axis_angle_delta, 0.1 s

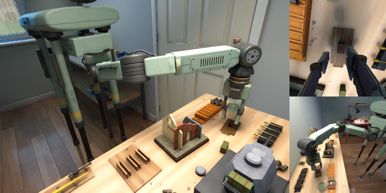R 815 205 56, -1 0 -100, 99 14 -1, 36. Camera 961 -397 444, -64 61 -46, 71 70 -7

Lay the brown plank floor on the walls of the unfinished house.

position: 0.6 0.9 -0.6; rotation: 0.01 -0.11 -0.99 4.8
